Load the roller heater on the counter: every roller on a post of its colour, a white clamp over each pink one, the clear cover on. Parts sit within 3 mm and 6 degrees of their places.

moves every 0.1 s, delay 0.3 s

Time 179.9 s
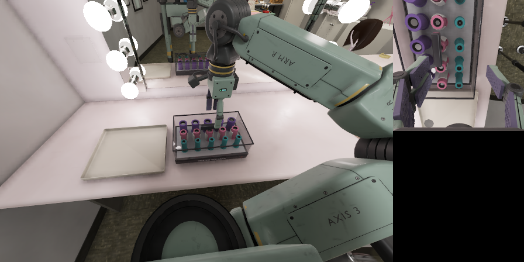C549 R517577339500600500511500401080e579541278 E494549

hold
hold
hold
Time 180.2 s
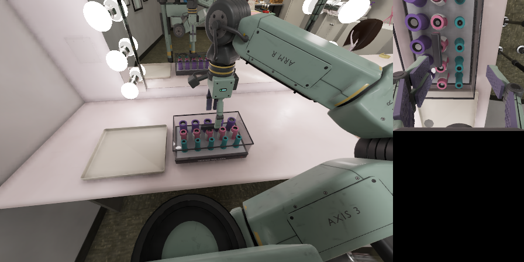C549 R517577339500600500511500401080e579541278 E494549

done
